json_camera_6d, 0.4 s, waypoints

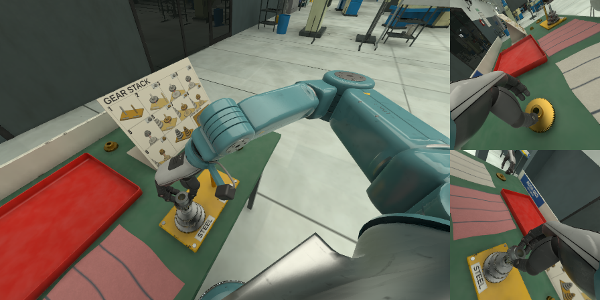R -102 106 390, 0 68 73, -100 -2 2, 22, tips 16 27 124, 25 66 125, 7 62 124. L -667 441 206, 18 70 70, -28 71 -64, 41, tips 15 -19 124, 24 -75 126, 6 -75 125. Base. Camera 522, 0 -68 -73
{"right": {"position": [-0.102, 0.106, 0.390], "rotation": [-0.031, 0.734, -0.678, -1.000, -0.022, 0.021], "gripper": 0.022, "thumb": [0.016, 0.027, 0.124], "index": [0.025, 0.066, 0.125], "middle": [0.007, 0.062, 0.124]}, "left": {"position": [-0.667, 0.441, 0.206], "rotation": [0.944, 0.080, -0.319, -0.278, 0.713, -0.644], "gripper": 0.041, "thumb": [0.015, -0.019, 0.124], "index": [0.024, -0.075, 0.126], "middle": [0.006, -0.075, 0.125]}, "base": [0.000, 0.000, 0.000]}

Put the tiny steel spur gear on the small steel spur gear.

{"right": {"position": [-0.102, 0.106, 0.390], "rotation": [-0.031, 0.734, -0.679, -1.000, -0.022, 0.021], "gripper": 0.007, "thumb": [0.021, 0.060, 0.111], "index": [0.021, 0.044, 0.116], "middle": [0.005, 0.050, 0.118]}, "left": {"position": [-0.672, 0.445, 0.204], "rotation": [0.945, 0.080, -0.317, -0.278, 0.706, -0.651], "gripper": 0.041, "thumb": [0.014, -0.018, 0.124], "index": [0.024, -0.075, 0.126], "middle": [0.006, -0.075, 0.125]}, "base": [0.000, 0.000, 0.000]}
